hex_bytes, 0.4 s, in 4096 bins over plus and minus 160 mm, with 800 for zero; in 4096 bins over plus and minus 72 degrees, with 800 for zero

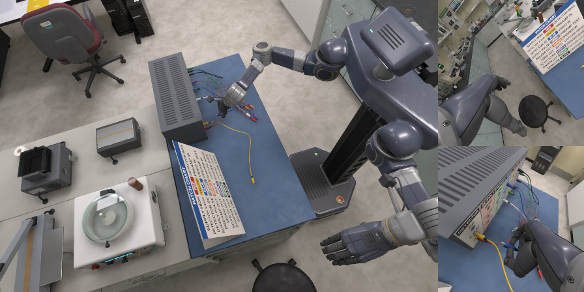R -114 1006 698, -19 94 -26, -27 21 94, 1, tips 18 35 106, 19 56 108, 7 45 63, -10 43 55, -22 42 51. L 252 733 76, 0 100 0, 96 0 27, 96, tips 15 12 123, 21 -106 124, 4 -106 125, -13 -107 122, -28 -104 102. Base. Camera 1994, -11 88 46, 99 12 0

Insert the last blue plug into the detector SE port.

9198118557F97E1815FFF8008008008008008008008008008008008008008008008028047FE800800800000800800800800800800800800800800800800800800800800800800
